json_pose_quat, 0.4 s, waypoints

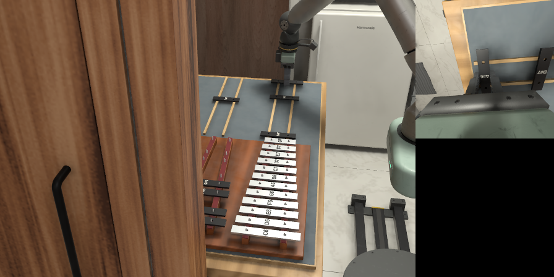R 487 -320 889, 0 0 -100, -4 100 0, 24. Base. Camera 348 1399 1714, 21 -82 -53, -97 -24 -3
{"arm": {"position": [0.487, -0.320, 0.889], "rotation": [0.002, 0.019, -1.000, 0.000], "gripper": 0.024}, "base": [0.000, 0.000, 0.000]}

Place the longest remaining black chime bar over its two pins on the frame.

{"arm": {"position": [0.487, -0.315, 0.932], "rotation": [-0.002, 0.013, -1.000, 0.001], "gripper": 0.021}}
